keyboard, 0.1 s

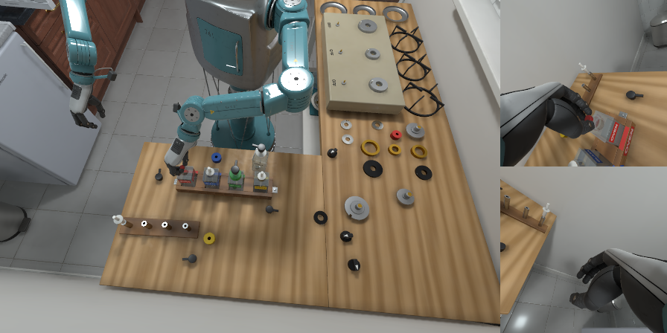R -530 703 511, 0 100 0, -49 0 -87, 30, tips 15 24 125, 24 69 126, 6 69 125. L -222 737 349, 0 100 0, 58 0 82, 9, tips 15 -36 124, 24 -60 125, 7 -60 125. Base. Camera 893, 1 90 43, 100 -1 0

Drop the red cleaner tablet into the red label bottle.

L> f5 x9 thumb 1 0 0
